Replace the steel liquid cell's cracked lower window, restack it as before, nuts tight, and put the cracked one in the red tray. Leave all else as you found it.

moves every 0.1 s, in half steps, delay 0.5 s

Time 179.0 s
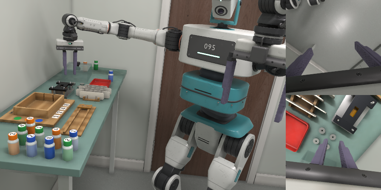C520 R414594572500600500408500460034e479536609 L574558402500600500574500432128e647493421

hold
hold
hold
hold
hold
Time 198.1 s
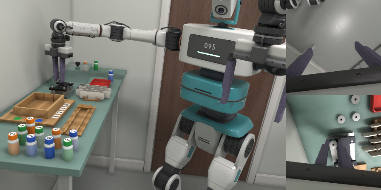C520 R405599554500600500591500459023e470538592 L574558401500600500574500432128e647493421

R500500500500450500500
R500500500500406500500
R500500500500388500500
R500500500500384500500
R500500500500384500500
R500500500500384500500
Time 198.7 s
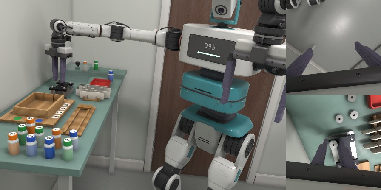C520 R405599554500600500591500458033e470538592 L574558401500600500574500432128e647493421

R500500500500382500500
R500500500500382500500
R500500500500384500500e500494502
R500500500500384500500
R500500500500384500500
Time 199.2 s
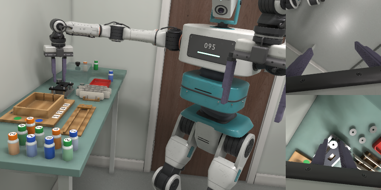C520 R405599554500600500583500555033e470538592 L574558401500600500574500432128e647493421

R500500500500384500500
R500500500500384500500
R500500500500384500500
R500500500500382500500
R500500500500382498500
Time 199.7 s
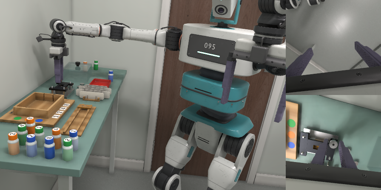C520 R405599554500600500486500599033e470537591 L574558401500600500574500432128e647493421

R500500500500384498500
R500500500498384500500
R500500500498384500500
R500500500500384500500e500492500 Le500500502
R500500500500384500500
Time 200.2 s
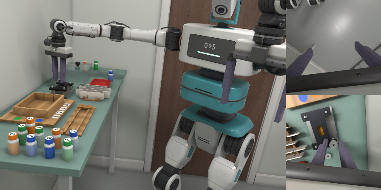C520 R405599554500600500405499530033e470538592 L574558401500600500574500432128e647493421

R500500500500386500500
R500502500500400500500
R500500500500422500467
R500498500500454500500
R500500500500482500500
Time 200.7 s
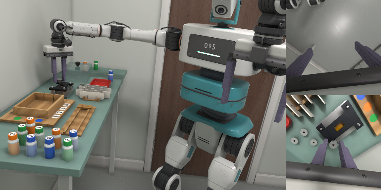C520 R405599554500600500431500428033e470537592 L574558402500600500574500432128e647493421

hold
hold
hold
hold
hold
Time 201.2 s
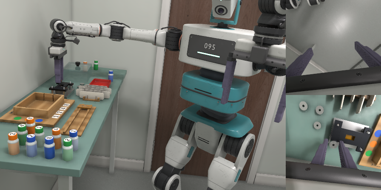C520 R405599554500600500505500400033e470537592 L574558401500600500574500432128e647493421

R500500500502548500500
R500500500502598500500
R500500500500612500500
R500500500500612500500
R500500500502614500500
R500500500502614500500
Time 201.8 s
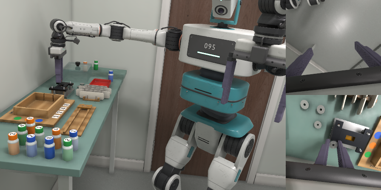C520 R405599554500600500507500400023e470537592 L574558401500600500574500432128e647493421

R500500500500614500500
R500500500500614500500e500494500 Le500500502
R500500500500614500500
R500500500500614500500
R500500500500612500500
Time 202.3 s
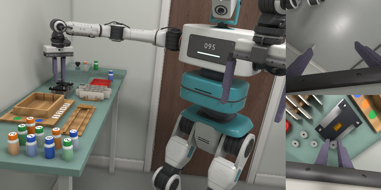C520 R405599554500600500419500442023e470538592 L574558402500600500574500432128e647493421

R500500500500612500500
R500500500500614500500
R500500500500614500500
R500500500500614500500
R500500500500614500500
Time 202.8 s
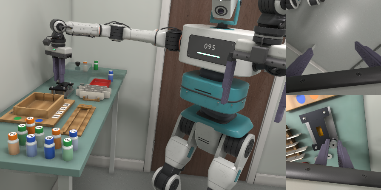C520 R405599554500600500411500546023e470537592 L574558401500600500574500432128e647493421

R500500500500614500500
R500500500500614500500e500494502
R500500500500614500500 Le500504496
R500500500500612500500
R500500500500612500500
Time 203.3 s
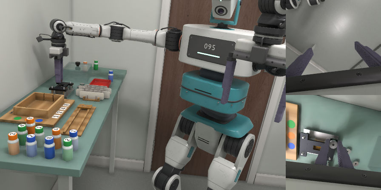C520 R405599554500600500510500600023e470538592 L574558401500600500574500432128e647493421

R500500500500614500500
R500500500500614500500
R500500500500606500510
R500500500500566500500
hold
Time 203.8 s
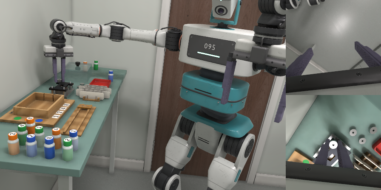C520 R405599554500600500593500538023e470538592 L574558401500600500574500432128e647493421

hold
R500500500500492500500
R500500500500450500500
R500500500500406500500e498492498 Le500502500
R500500500500388500500
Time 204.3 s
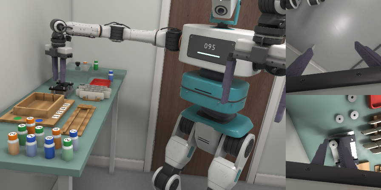C520 R405599554500600500590500456033e470538592 L574558401500600500574500432128e647493421

R500498500500384500500
R500500500500382500500
R500500498500384500500
R500500500500384500500
R500500500500382500500
